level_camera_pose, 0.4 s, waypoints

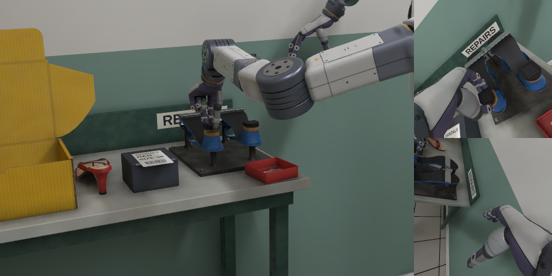R 321 244 1830, 0 100 0, -97 0 23, 96, tips 15 -12 123, 21 106 124, 4 106 125, -13 107 122, -28 104 102. L 1 363 1498, 0 100 0, 35 0 -94, 33, tips 15 -20 124, 23 -69 126, 7 -68 125, -10 -43 56, -22 -42 51. Base. Camera 494, -1 26 97, 100 3 0
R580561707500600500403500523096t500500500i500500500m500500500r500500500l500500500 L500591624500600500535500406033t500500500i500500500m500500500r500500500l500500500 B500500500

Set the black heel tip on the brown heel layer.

L500593624500600500534500406018t501497500i500502500m500502499l501501501
